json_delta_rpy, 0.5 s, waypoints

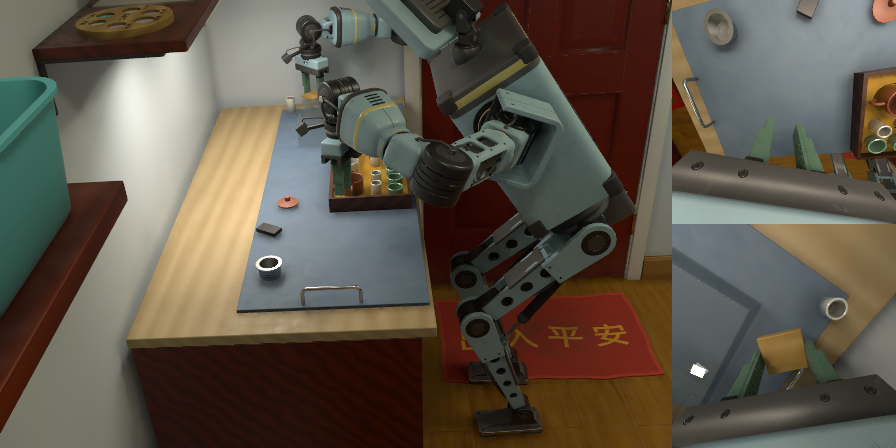R 565 -467 83, 1 1 -100, 69 -72 0, 55. L 447 322 162, 3 8 -100, -36 -93 -9, 27. Base. Camera 359 1755 931, 7 -85 -52, -100 -3 -7

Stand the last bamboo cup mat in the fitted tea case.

{"right": {"position": {"x": -29.4, "y": 101.8, "z": 68.8}, "rotation": {"roll": 8.4, "pitch": -8.2, "yaw": 11.8}, "grip": 0.41}, "left": {"position": {"x": 5.2, "y": -82.9, "z": 13.7}, "rotation": {"roll": 9.4, "pitch": -3.9, "yaw": -41.4}}, "base": {"forward": 0.0, "left": -0.1, "turn_left": 0.0}}
